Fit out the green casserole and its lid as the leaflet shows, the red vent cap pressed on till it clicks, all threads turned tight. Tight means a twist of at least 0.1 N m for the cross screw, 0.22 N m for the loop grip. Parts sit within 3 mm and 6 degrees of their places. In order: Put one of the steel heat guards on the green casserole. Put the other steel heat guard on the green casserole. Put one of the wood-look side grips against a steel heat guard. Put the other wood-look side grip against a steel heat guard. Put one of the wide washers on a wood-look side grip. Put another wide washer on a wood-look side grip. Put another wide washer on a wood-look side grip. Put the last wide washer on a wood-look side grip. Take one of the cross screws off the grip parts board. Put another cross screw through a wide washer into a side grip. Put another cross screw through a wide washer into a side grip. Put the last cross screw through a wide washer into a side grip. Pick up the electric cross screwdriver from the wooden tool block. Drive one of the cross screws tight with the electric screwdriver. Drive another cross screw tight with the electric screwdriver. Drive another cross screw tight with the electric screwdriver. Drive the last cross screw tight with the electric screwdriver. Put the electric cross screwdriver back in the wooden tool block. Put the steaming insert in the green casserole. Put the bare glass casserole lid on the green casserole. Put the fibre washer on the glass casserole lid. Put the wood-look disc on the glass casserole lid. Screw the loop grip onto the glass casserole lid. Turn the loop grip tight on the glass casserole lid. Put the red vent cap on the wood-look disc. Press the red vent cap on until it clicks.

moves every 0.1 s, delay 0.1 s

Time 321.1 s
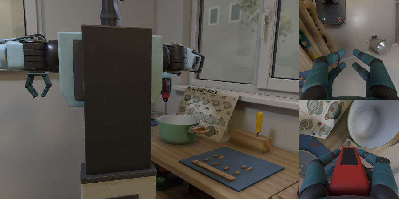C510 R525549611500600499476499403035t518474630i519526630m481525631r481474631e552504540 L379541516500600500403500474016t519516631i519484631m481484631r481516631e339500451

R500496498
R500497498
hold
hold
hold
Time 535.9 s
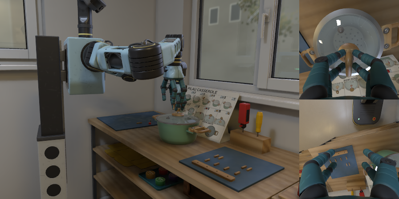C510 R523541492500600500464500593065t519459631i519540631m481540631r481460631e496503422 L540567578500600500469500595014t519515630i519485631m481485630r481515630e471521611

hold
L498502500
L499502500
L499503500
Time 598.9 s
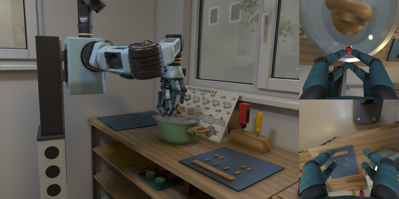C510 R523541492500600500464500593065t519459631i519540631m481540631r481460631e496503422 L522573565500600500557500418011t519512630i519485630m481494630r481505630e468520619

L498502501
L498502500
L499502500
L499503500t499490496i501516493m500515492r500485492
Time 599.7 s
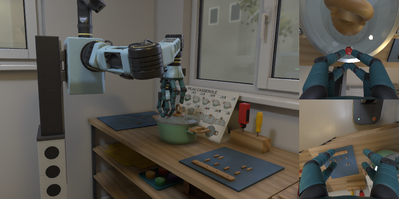C510 R523541492500600500464500593065t519459631i519540631m481540631r481460631e496503422 L522574565500600500557500418010t518512630i519486630m481495630r481505630e468520619

Li501522489
hold
L499500500t500489496i501519492m500517491r500483491
Lt500493498i501513495m500512495r500489495
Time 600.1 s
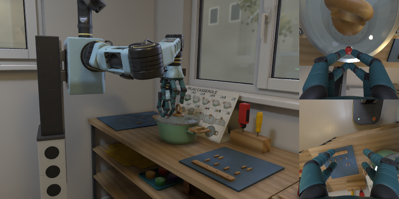C510 R523541492500600500464500593065t519459631i519540631m481540631r481460631e496503422 L522574565500600500557500418010t519512630i519486630m481495630r481505630e468520619

L498501499i501513495
Li501513494m500512494
L499501499
L500500500t500490496i501516493m500515492r500485492
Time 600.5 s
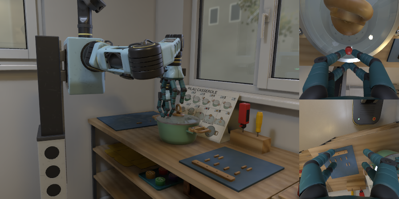C510 R523541492500600500464500593065t519459631i519540631m481540631r481460631e496503422 L522574564500600500557500418011t519512631i519486630m481494630r481506630e468520618

L500500501t500488495i501519492m500518490r500482490
Lt500486494i501522490m500521488r500479488
L499500502t500484492i501525487m500523485r500477485
L498500502t500489495i501518492m500516491r500483491
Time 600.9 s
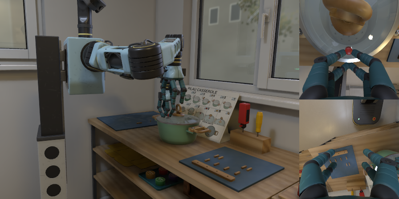C510 R523541491500600500464500593065t519459631i519540631m481540631r481460631e496503422 L523574564500600500557500418010t519512630i519486630m481495630r481505630e468520618

Lt500491496i501514494m500513493r500487493
L497500501t500490496i501517492m500516491r500484491
Lt500493498i501513495m500512494r500488494
L497500500t500491496i501516493m500515492r500485492
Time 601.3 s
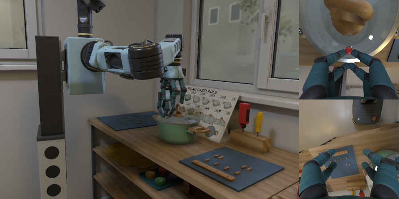C510 R523541492500600500464500593065t519459631i519540631m481540631r481460631e496503422 L522574565500600500557500418010t519512630i519486630m481494630r481505630e468520619

L498500499t500492497i501512495m500512494r500488494
Li501512495
L499500499i501512495
Li501512495
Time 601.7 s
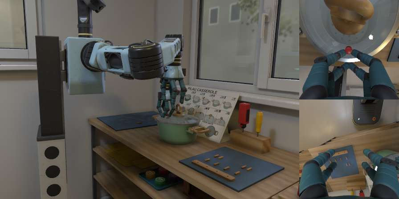C510 R523541492500600500464500593065t519459631i519540631m481540631r481460631e496503422 L522574564500600500557500418010t519512630i519486630m481494630r481505630e468520619

hold
hold
hold
L499501500
hold
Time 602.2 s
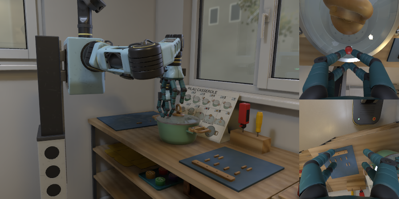C510 R523541492500600500464500593065t519459631i519540631m481540631r481460631e496503422 L522574564500600500557500418010t519512630i519486630m481494630r481505630e468520618

L499502500
L499503501t499491496i501516493m500515492r500485492
L499504501t499489495i501519492m500518490r500482490
L499505501i500514494m500517491r500483491
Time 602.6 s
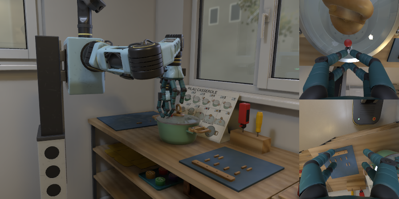C510 R523541492500600500464500593065t519459631i519540631m481540631r481460631e496503422 L522575564500600500557500418000t518506628i519494627m481494630r481505630e468520618

L499504500t500496499i500506498m500514493r500486493
L499499500t500502503i500491504m500502501r500499501
Lt501505503i500494504m500501500r500499500
Lt500501500i500500501m500507497r500494497
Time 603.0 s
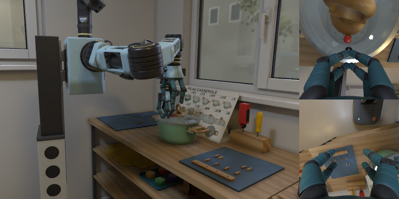C510 R523541492500600500464500593065t519459631i519540631m481540631r481460631e496503422 L522575564500600500557500418001t518508630i519490629m481493631r481507631e468521618

hold
L498499501t500496499i500506498m500509496r500491496
hold
Lt500498500
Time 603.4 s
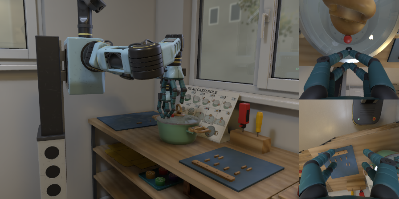C510 R523541492500600500464500593065t519459631i519540631m481540631r481460631e496503422 L522575564500600500557500418000t518507629i519493629m481494631r481506631e468520618

L499500501
L499501503
hold
L498501503
hold
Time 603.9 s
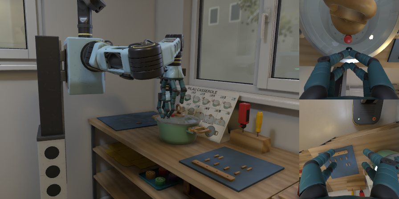C510 R523541491500600500464500593065t519459631i519540631m481540631r481460631e496503422 L522575564500600500557500418000t518507629i519494628m481494631r481506631e468520619

L497501501i500502500
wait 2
L498500499
hold
L499501498
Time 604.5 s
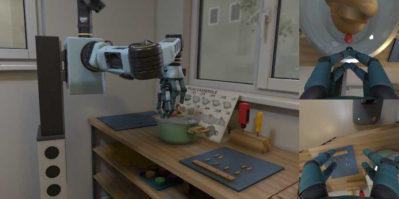C510 R523541492500600500464500593065t519459631i519540631m481540631r481460631e496503422 L522575564500600500557500418000t518507629i519495628m481494631r481506631e468521619

L500501499
hold
L501501500
hold
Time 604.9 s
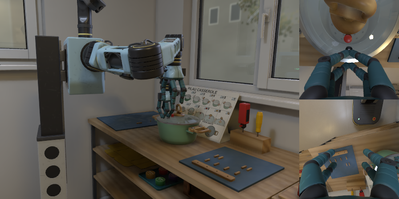C510 R523541492500600500464500593065t519459631i519540631m481540631r481460631e496503422 L522575564500600500558500418000t518507629i519494629m481494631r481506631e468520618

L501501501
L501501502
Lt500498499i500504499m500510496r500490496
L500501503i500503499m500509496r500491496
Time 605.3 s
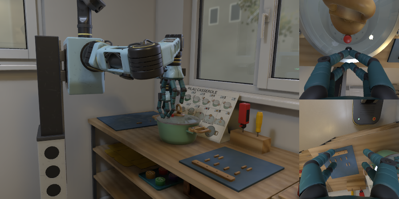C510 R523541491500600500464500593065t519459631i519540631m481540631r481460631e496503422 L522575564500600500558500418000t518507629i519494629m481494631r481506631e468520618

hold
L499501503
L498501502
hold
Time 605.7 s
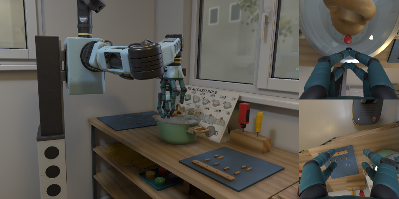C510 R523541491500600500464500593065t519459631i519540631m481540631r481460631e496503422 L523575565500600500557500418000t518507629i519494629m481494631r481506631e468520619

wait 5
L498502501
L498503501
L498504501
hold
L499500501
hold
hold
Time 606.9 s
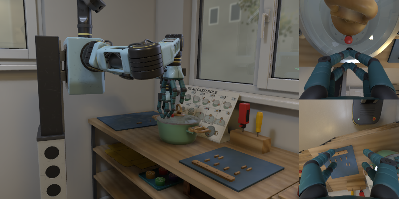C510 R523541491500600500464500593065t519459631i519540631m481540631r481460631e496503422 L522575565501600500557500418000t518507629i519495628m481494631r481506631e468520619

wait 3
L498501500
hold
L498501499
hold
L499501500
hold
L499501501
L499501502
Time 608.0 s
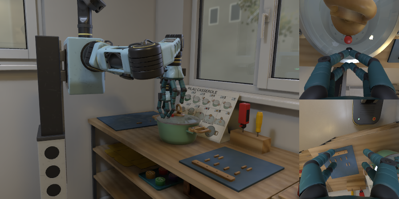C510 R523541491500600500464500593065t519459631i519540631m481540631r481460631e496503422 L523575565500600500557500418000t518507629i519494628m481494631r481506631e468520618

L498501502
hold
L497501501
hold
L497501500
hold
L498501499
L499501499
hold
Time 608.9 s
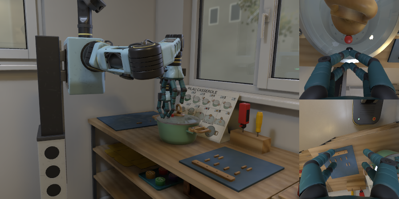C510 R523541492500600500464500593065t519459631i519540631m481540631r481460631e496503422 L522575565500600500557500418000t518507629i519495628m481494631r481506631e468520619

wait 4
L498502500
hold
L498503500
L499504500
L499505500
L499500500500500500500
hold
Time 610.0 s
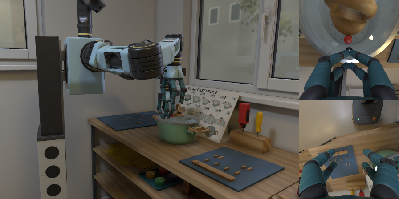C510 R523541492500600500464500593065t519459631i519540631m481540631r481460631e496503422 L522575565501600500558500418000t518507629i519494628m481494631r481506631e468520618

hold
hold
hold
hold
hold
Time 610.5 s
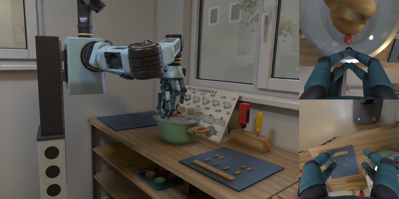C510 R523541491500600500464500593065t519459631i519540631m481540631r481460631e496503422 L522575565501600500558500418000t518507629i519494629m481494631r481506631e468520618

L499501501
L499501502
hold
L498501502
L497501502
L496501501
hold
L497501499
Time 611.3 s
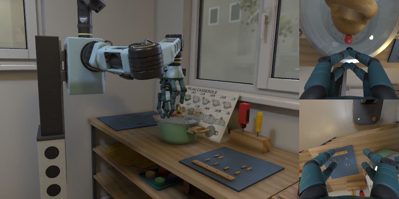C510 R523541491500600500464500593065t519459631i519540631m481540631r481460631e496503422 L522575565501600500557500418000t518507629i519495628m481494631r481506631e467520619

L497501498
L498501498
L499501498
L500501498
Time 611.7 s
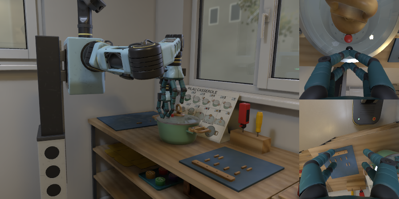C510 R523541492500600500464500593065t519459631i519540631m481540631r481460631e496503422 L522575564501600500558500418000t518507629i519495628m481494631r481506631e468520619

L501501498
L501501499
L502501500i500504498m500511495r500490495
L502501501t500497499i500505498m500512495r500488495
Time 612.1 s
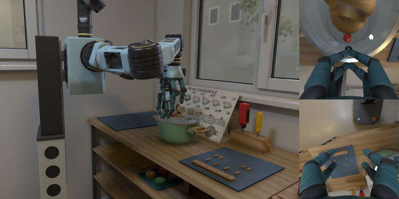C510 R523541492500600500464500593065t519459631i519540631m481540631r481460631e496503422 L522575564501600501558500418000t518507629i519494629m481494631r481506631e468520618

L502501502t500496498i500507497m500513494r500487494
Lt500495498i500508497m500514493r500486493
Li500509496m500515492r500485492
Lt500494498i500510496m500517492r500484492
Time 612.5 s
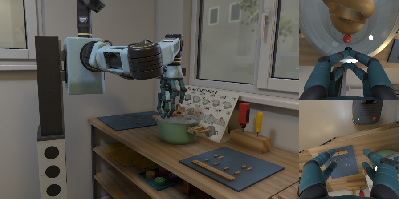C510 R523541492500600500464500593065t519459631i519540631m481540631r481460631e496503422 L523575564501600501558500418000t518506629i519494628m481494631r481505631e468520618

L499500500t500494497i500511495m500518491r500482491
Lt500493497i500512495m500518490r500482490
L499500500t500493496i500513494m500518489r500481489
Lt500493496i500514493m500519488r500481488
Lt500492495i500514492m500520487r500480487
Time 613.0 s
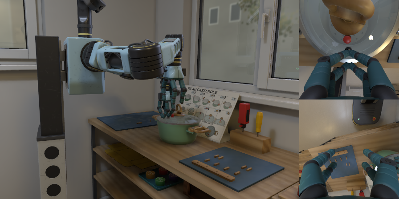C510 R523541492500600500464500593065t519459631i519540631m481540631r481460631e496503422 L523575564500600501558500418000t518505629i519494628m481495631r481505631e468520618

Lt500493496i500513492m500518488r500482488
Lt500500499i500504498m500509495r500492495
Lt500503503i500492503m500499501r500502501
Lr500501501
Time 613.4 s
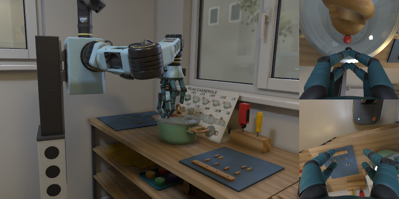C510 R523541492500600500464500593065t519459631i519540631m481540631r481460631e496503422 L523575564500600500558500418000t518507629i519494628m481494630r481506630e468520618

Lm500500501
Lt500497501i500495502r500498500
L499499501t500497498i500504498m500506496r500494497
L499498501t500490494i500517492m500517490r500484491
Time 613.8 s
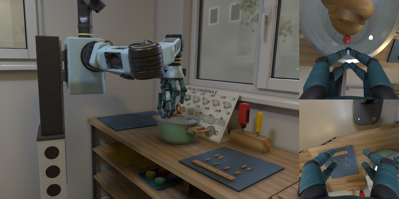C510 R523541492500600500464500593065t519459631i519540631m481540631r481460631e496503422 L523575564500600500558500418004t518507631i519487631m481493631r481507631e468520618

L499497501t500493495i500514494m500514492r500487493
Lt500505500i500500499m500500498r500500498
Lt500515502i500488502m500487500r500513500
Lt500517502i500485503m500483501r500517501
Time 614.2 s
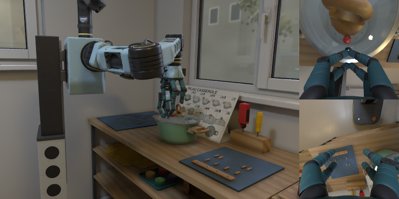C510 R523541492500600500464500593065t519459631i519540631m481540631r481460631e496503422 L523574564500600500558500418002t518509629i519491628m481492630r481508630e468520618

hold
Lr500509501
hold
hold
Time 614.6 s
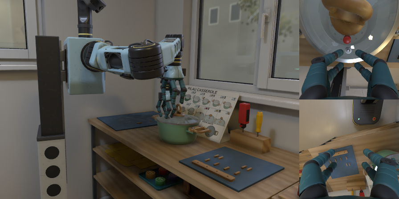C510 R523541492500600500464500593065t519459631i519540631m481540631r481460631e496503422 L523574564500600500558500418028t518522631i519478631m481478631r481522631e468520618

L499500501
L500499502
L502499505501500499500
L505500507502500497500
L507501509503500496500
L508501510503500496500
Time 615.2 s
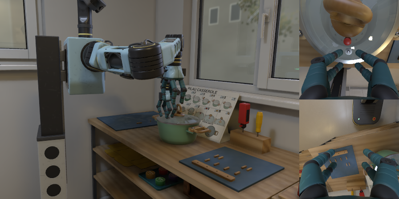C510 R523541492500600500464500593065t519459631i519540631m481540631r481460631e496503422 L524574565502600501558500418028t518522631i519478631m481478631r481522631e468520618

L508501510503500496500
L507501509
L505501507502500497500
L504502505
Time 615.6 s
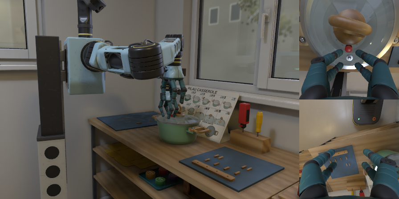C510 R523541492500600500464500593065t519459631i519540631m481540631r481460631e496503422 L527575568505600504558500418028t518522631i519478631m481478631r481522631e468519619

L502502503501500498500
hold
L499501501
Li500499500
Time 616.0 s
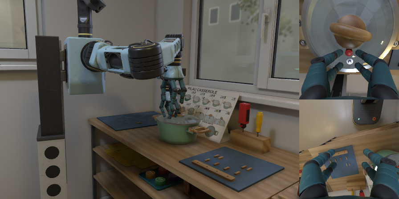C510 R523541491500600500464500593065t519459631i519540631m481540631r481460631e496503422 L528575569507600505558500418028t518522631i519478631m481478631r481522631e468519619

Lt500501501
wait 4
Lt501501500
hold
hold
L499500501
L498499501
hold
Lt500496500i500505500m500505500r500495500
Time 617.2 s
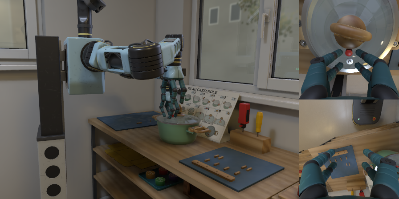C510 R523541492500600500464500593065t519459631i519540631m481540631r481460631e496503422 L528575569508600505557500418029t519523631i519477631m481478631r481522631e468519619

Lt499490500
Lt499495500i500505500
L499500501t500495500i500505500m500505500r500495500
L499500501t500497500i500505500m500505500r500495500
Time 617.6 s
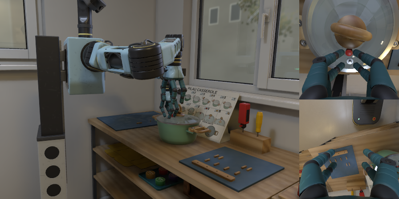C510 R523541492500600500464500593065t519459631i519540631m481540631r481460631e496503422 L528575569508600505558500418018t518516631i519482631m481482631r481517631e468519619

Lt500499500i500502500m500502500r500498500
Lt500495498i500508497m500507497r500493497
Lt500488495i500518492m500516493r500484493
Lt500483492i500526487m500524488r500476488
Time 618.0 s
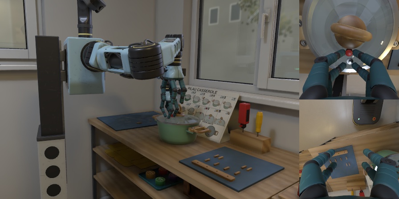C510 R523541492500600500464500593065t519459631i519540631m481540631r481460631e496503422 L528575569507600505558500418012t519514630i519485631m481490629r481510629e468519619

Lt500483492i500525487
Lt500484493i500524488m500514493r500485492
Lt500485494m500513493
hold
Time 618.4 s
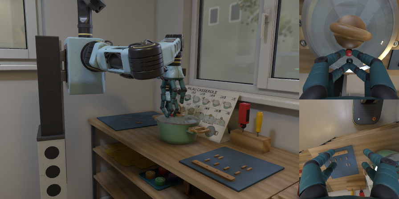C510 R523541492500600500464500593065t519459631i519540631m481540631r481460631e496503422 L528575569507600505558500418011t519513630i519486631m481495627r481506627e468519619

hold
L498497500i500523489r500486493
L497495499t500486494m500512494r500487493
L495491498499500501500i500522490m500511494r500488494
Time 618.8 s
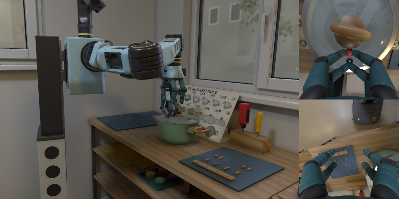C510 R523541492500600500464500593065t519459631i519540631m481540631r481460631e496503422 L528575569507600505558500418011t519513630i519486631m481495627r481506627e468519619

L492489496t500487495i500521490
L490488494498500502500m500510495r500489495
L488488492498500503500
L486491491497500504500t500488495i500520491
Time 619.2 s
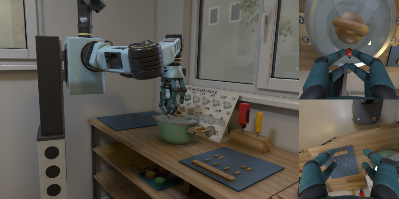C510 R523541492500600500464500593065t519459631i519540631m481540631r481460631e496503422 L525571568506600504558500418011t519513630i519486631m481495627r481506628e468518620

L485494490497500504500m500509495r500490495
L485497490497500504500i500519492m500508496r500491496
L485499490t500489496i500518492r500492496
L489499493498500502500m500507497
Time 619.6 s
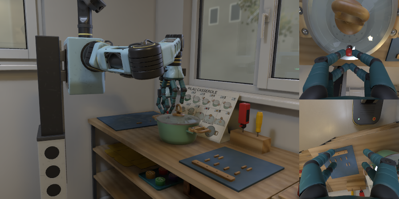C510 R523541492500600500464500593065t519459631i519540631m481540631r481460631e496503422 L521570564501600501558500418011t519513630i519486631m481494627r481506628e468518620

Lt500490496i500517493
L497499499499500501500r500493496
Li500516493m500506497r500493497
Lr500494497
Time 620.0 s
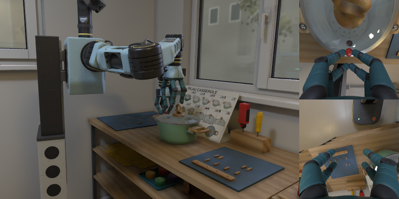C510 R523541492500600500464500593065t519459631i519540631m481540631r481460631e496503422 L520570563500600500558500418011t519513630i519486631m481494628r481506628e468519620

hold
Lt500491496
hold
hold
Lt500490496i500517493m500507497r500493496
